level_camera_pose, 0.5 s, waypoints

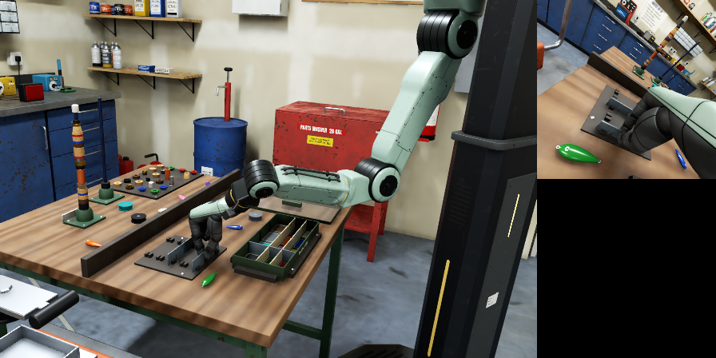R -134 523 974, -8 100 5, -85 -9 52, 0, tips 20 46 149, 22 63 151, 8 53 87, -13 48 78. Base. Camera 562, 2 32 95, 100 -5 0
R466631494492600505415491552000t500500500i500500500m500500500r500500500 B500500500

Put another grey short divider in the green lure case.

R468624495492600505415491552001t501511496i502489496m500500492r500501494
